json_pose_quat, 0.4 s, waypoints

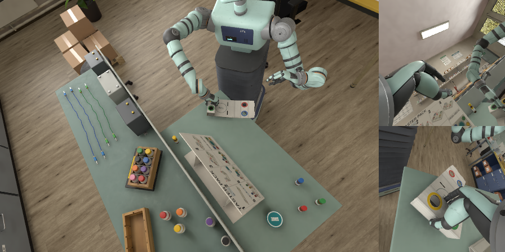R 519 -22 44, 9 -20 -98, -29 93 -22, 25, tips 13 12 104, 13 64 105, 5 37 53. L 442 261 262, 38 -80 -47, -25 40 -88, 12, tips 12 -21 105, 13 -56 105, 5 -37 62. Base. Camera 1099 309 1092, -34 -34 -88, -40 90 -19
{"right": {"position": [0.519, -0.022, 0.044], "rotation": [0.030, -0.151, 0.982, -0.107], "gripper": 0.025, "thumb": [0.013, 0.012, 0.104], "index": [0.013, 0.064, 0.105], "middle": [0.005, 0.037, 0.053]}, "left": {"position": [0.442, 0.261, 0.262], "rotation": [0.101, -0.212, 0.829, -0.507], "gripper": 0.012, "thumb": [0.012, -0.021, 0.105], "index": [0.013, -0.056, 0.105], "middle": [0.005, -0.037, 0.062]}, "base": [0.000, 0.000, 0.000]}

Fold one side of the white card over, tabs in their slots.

{"right": {"position": [0.519, -0.022, 0.043], "rotation": [0.029, -0.151, 0.982, -0.110], "gripper": 0.011, "thumb": [0.014, 0.029, 0.102], "index": [0.015, 0.048, 0.102]}, "left": {"position": [0.437, 0.281, 0.159], "rotation": [0.109, -0.176, 0.817, -0.539], "thumb": [0.013, -0.021, 0.104], "middle": [0.005, -0.036, 0.063]}}
